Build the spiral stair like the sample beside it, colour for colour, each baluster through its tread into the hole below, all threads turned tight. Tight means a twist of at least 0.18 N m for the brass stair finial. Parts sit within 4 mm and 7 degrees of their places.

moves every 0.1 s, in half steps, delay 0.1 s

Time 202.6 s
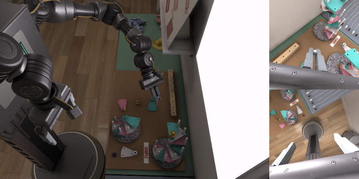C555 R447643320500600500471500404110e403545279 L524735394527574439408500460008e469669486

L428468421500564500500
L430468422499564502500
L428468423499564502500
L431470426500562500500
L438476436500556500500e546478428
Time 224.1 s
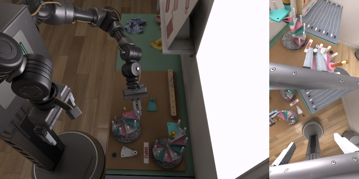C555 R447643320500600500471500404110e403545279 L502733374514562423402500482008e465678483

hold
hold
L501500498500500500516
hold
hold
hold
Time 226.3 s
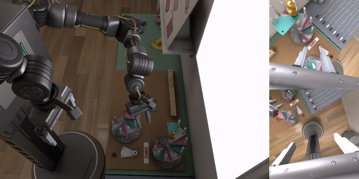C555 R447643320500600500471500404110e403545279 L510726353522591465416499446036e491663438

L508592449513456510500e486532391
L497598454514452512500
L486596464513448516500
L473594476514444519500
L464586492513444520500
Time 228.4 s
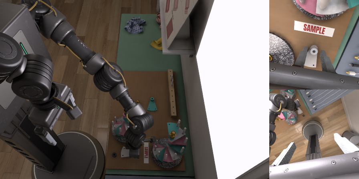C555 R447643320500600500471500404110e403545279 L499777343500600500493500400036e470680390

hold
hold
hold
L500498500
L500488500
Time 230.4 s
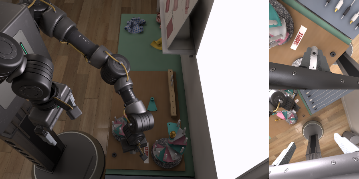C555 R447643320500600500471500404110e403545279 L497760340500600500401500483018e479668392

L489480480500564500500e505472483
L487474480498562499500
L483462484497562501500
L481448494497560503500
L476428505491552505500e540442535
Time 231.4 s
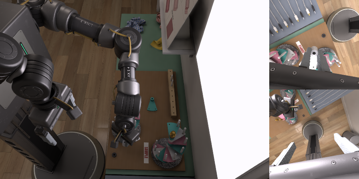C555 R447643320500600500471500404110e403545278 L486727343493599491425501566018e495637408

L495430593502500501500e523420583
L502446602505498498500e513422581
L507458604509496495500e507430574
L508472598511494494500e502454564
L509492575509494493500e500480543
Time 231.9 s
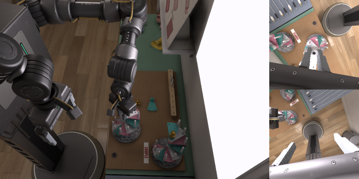C555 R447643320500600500471500404110e403545278 L485712369496600495425500566018e498619429

L506518550509496495500
L505526526506496496500
L503526508503498497500
L500516500
hold
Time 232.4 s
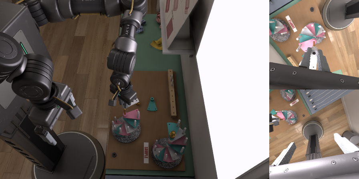C555 R447643320500600500471500404110e403545279 L486716378499600500423499564018e498622431

L500500500
hold
hold
L500504500501498498500
L500508500
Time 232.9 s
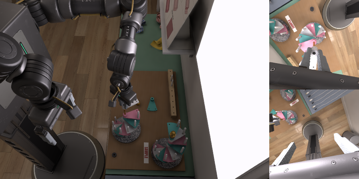C555 R447643320500600500471500404110e403545279 L486717378500600500423500564018e498622431

L500510500
L500512500
L500514500
L500520500
L500522500
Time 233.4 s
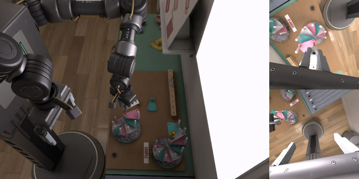C555 R447643320500600500471500404110e403545279 L486720378500600501423500564018e498625431

L500524500
L500536500
L500548500
L500542500
L500530500
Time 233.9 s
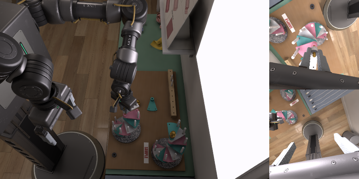C555 R447643320500600500471500404110e403545279 L486730378500600501423500564018e498633430

L500516500
L500508500
hold
hold
hold
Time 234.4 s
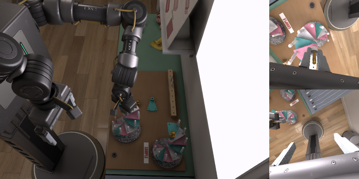C555 R447643320500600500471500404110e403545279 L486733378500600500423500564018e498635430

L501500498500500500514
hold
hold
hold
L499498502
L499488502
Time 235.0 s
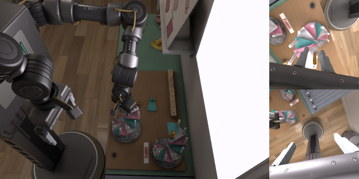C555 R447643320500600500471500404110e403545279 L486733378500600501423500564032e498635430

L500476500
L498458499e502462501
L498444499500498500500
L501440503497490501500
L503446508493482506492
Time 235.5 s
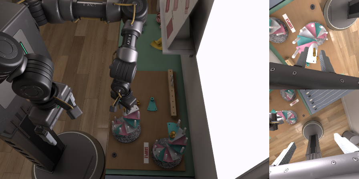C555 R447643320500600500471500404110e403544279 L486723378501600500422500562032e498626432

L514466519488472508500
L528492533485462509500
L540520551483456510500
L551536562479450509500
L558544571478446506500
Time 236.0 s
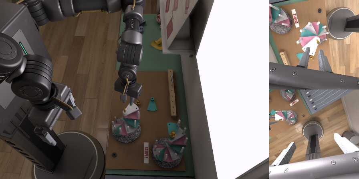C555 R447643320500600500471500404110e403544278 L493720387495599486406500534024e495629456

L558544571477446504500e459542613
L559544572476444501500e451538610
L560544570475444498500e446536601
L559544572476444497500
L561542572475444492500
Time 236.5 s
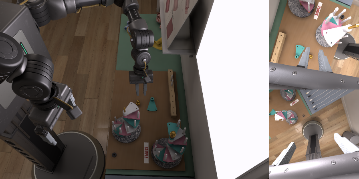C555 R447643320500600500471500404110e403545278 L509732406506593464402500482024e482640483

L561544572476444490500
L562544571477444488500
L563544573480444485500
L560542570481444484500
L559544572482444482500e469538518
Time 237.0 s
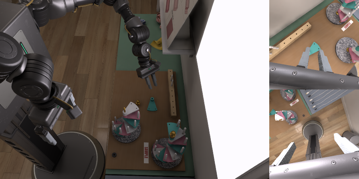C555 R447643320500600500471500404110e403545279 L526744426536583457424500435024e469650497

L561544572485444479500e475540507
L561542572487444478500e485548494
L561544568487444478500
L556542549491450479500
L549538528494458483500
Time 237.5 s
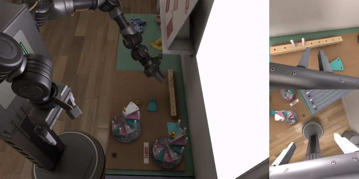C555 R447643320500600500471500404110e403545279 L543756446569568475466500406024e465663495

L536528508496472488500
L523518496499486493500
hold
L502502494501498498500
hold
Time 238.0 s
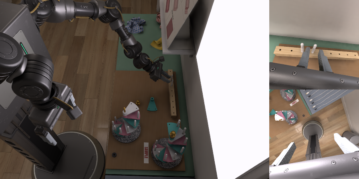C555 R447643320500600500471500404110e403545279 L550761449578562487484500401024e466670489

hold
hold
hold
hold
L501502498
hold
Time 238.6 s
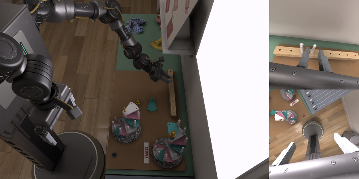C555 R447643320500600500471500404110e403545279 L550761448578562487484500401024e466671488

hold
hold
L510506497
L519514495
L524520495
L523520496
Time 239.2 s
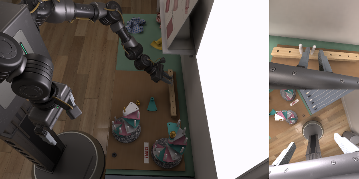C555 R447643320500600500471500404110e403545279 L553763448578562487484500401024e467673485

L518512499
L510506497500500500476
hold
hold
hold
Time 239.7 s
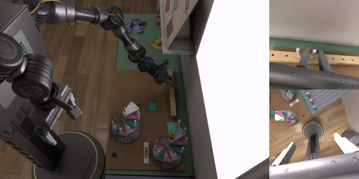C555 R447643320500600500471500404110e403545279 L556766447578562487484500401014e468675482

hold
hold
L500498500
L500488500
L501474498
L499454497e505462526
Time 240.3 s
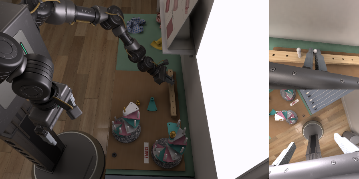C555 R447643320500600500471500404110e403545279 L556764447578562488484500401008e468673483

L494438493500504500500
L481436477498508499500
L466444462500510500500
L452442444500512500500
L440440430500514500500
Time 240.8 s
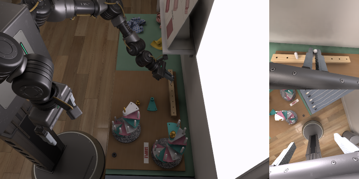C555 R447643320500600500471500404110e403545279 L551749441577562483479500402009e467663492

L436438424500514500500e496472520
L438438425500514500500e502474512
L436438424500514500500e501480509
L434440424497514501500e502484505
L438440425498514499500
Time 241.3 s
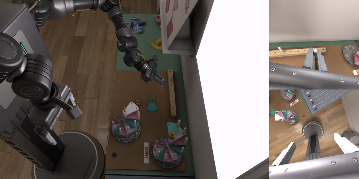C555 R447643320500600500471500404110e403545279 L533732421574562474466500406008e467657496

L436440424500516500500
L436440424500520500500
L438442423500524500500
L435446422500534500500e520478489
L438454425500544500500
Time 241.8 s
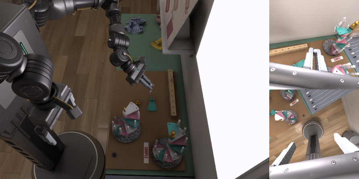C555 R447643320500600500471500404110e403545279 L516716400568561460449500414008e470653494

L448468438499554502500
L458480450499562502500
L470494468499566502500
L480506481500566500500
L486512488500564500500
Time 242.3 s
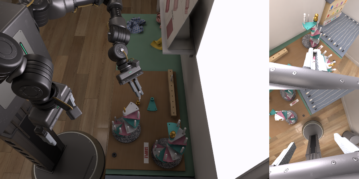C555 R447643320500600500471500404110e403545279 L504710387538562431412500452008e471647496

L489514489499564502500e519482484
L491514490499564502500
L490516492500564500500
L490516494500564500500
L493516495500562500500
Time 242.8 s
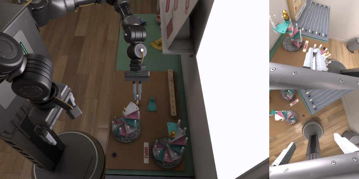C555 R447643320500600500471500404110e403545279 L500714384492561421401500511008e479644487

L494516498502554501500
L496512498502542501500
L496512498500526500500
L496512500500512500500
L497506501
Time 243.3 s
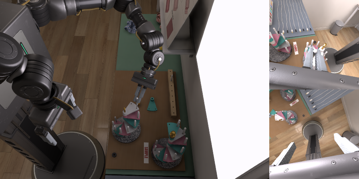C555 R447643320500600500471500404110e403545279 L500718383462561431412500548008e487643474

L499502502
hold
hold
hold
L498502499
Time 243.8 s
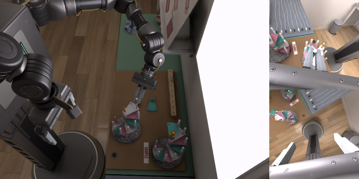C555 R447643320500600500471500404110e403545279 L499718384462561431413500549008e487643474

L498506499
L500508500501500498500
L500510500
L500512500
L500512500
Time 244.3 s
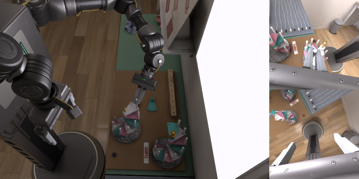C555 R447643320500600500471500404110e403545279 L499720384462562431413500549008e487644473

L500510500
L499510497
L499510497
L500510500
L500510500
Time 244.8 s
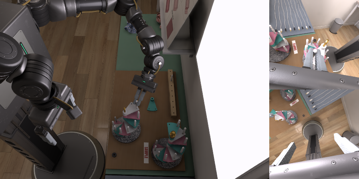C555 R447643320500600500471500404110e403545279 L499723383462562431413500549008e487646472

L501510498
L500512500e502498494
L499512502
L499508502
L498506504
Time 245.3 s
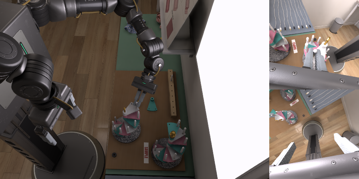C555 R447643320500600500471500404110e403545279 L499727384462562431413500549008e488646471

hold
hold
hold
hold
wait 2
L499500502
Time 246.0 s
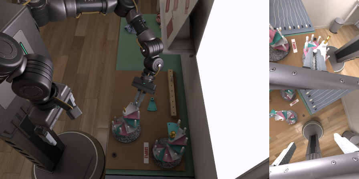C555 R447643320500600500471500404110e403545279 L499727384462562431413500549008e487647471

hold
hold
hold
L500500500500500500516
hold
hold
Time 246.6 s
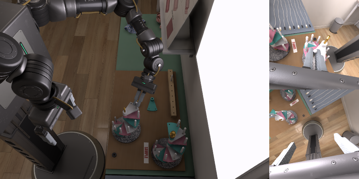C555 R447643320500600500471500404110e403545279 L499727384462562431413500549014e487647472

hold
hold
hold
L501496503
L506490511
L511482520500502500500
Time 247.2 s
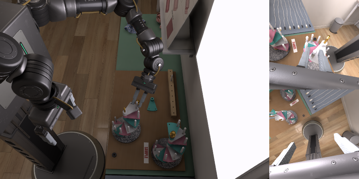C555 R447643320500600500471500404110e403545279 L500726385462562431413500549024e487646472

L515476526
L512478524505508498500
L508486518511520494500
L506492513515532489512
L507494516519542484500
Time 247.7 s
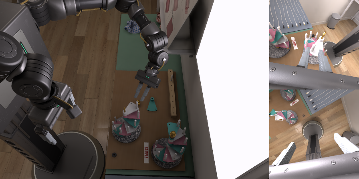C555 R447643320500600500471500404110e403545279 L503722391456568441420500560024e490638468

L507494520521550480500
L507496525522552477500
L505504526519552473500
L505508526516554472500e513470442
L505514526514554471500e507486455
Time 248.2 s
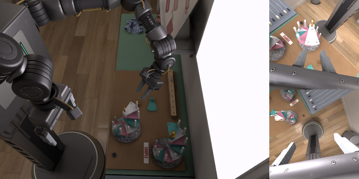C555 R447643320500600500471500404110e403545279 L504722397454586477457501590036e497625449

L505518526512554470500e505496472
L503524529508552469500e501498492
L506532537504552469500e500504511
L510542549501552470500e498518527
Re498500499 L514556562499550471500e491532548
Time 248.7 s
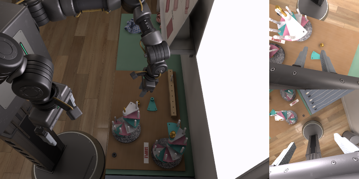C555 R447643320500600500471500404110e403545279 L506730407476597501506500600036e497626449

L520564568495546474500e490536552
L523572572495546481500e485544552
L526572563496548488500e488550536
L527568545498554495500e494552510
L527560528500560500500e499546487
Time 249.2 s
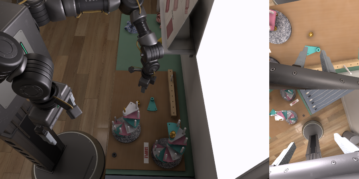C555 R447643320500600500471500404110e403545279 L513748424492600505551500586036e494638459

L526554515503562503500e504538465
L526548506507562505500e505542450
L523544501509560506500e503540445
L524544499509560506500e503544441
L526544500509560504500e497546445
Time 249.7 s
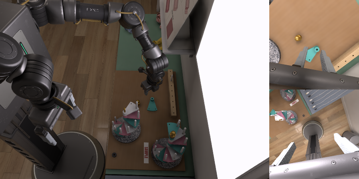C555 R447643320500600500471500404110e403545279 L520762426492599515590501544036e494650446

L522540498510556502500e494542450
L516534498510548502500e491534458
L509528499506536500500e493528474
L504520500504520500500e493522484
L502512501503508499500e493514497
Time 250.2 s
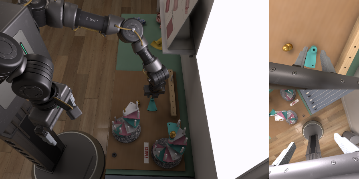C555 R447643320500600500471500404110e403545279 L524771426498597524600500508036e493659436

Le497506501
hold
hold
hold
L500512500
L500524500
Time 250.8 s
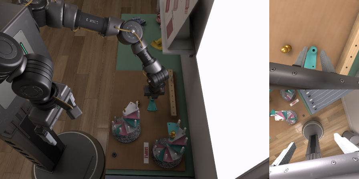C555 R447643320500600500471500404110e403545279 L524771426498597524600500507036e492660436

L498528499
L500526500
L499520502
L500510500500500500464
L498504499
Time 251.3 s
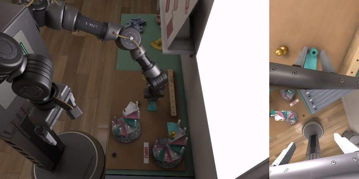C555 R447643320500600500471500404110e403545279 L524778426498597524600500507036e490666432

hold
L500500500
hold
hold
L500498500
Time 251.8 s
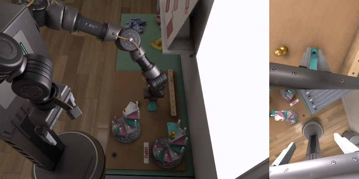C555 R447643320500600500471500404110e403545279 L524778426498597524600500507018e490666432

L500488500
L500474500
L496452498500488500500
L488432497500474500500
L473416491500464500500
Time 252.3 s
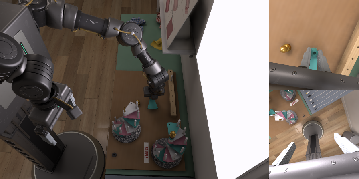C555 R447643320500600500471500404110e403545279 L523769425496597524599500516018e493658438

L457408485500456500500
L444412477499452502500
L440418473499448502500
L444428467501442503500e507452516
L450438463501438503500e511444500
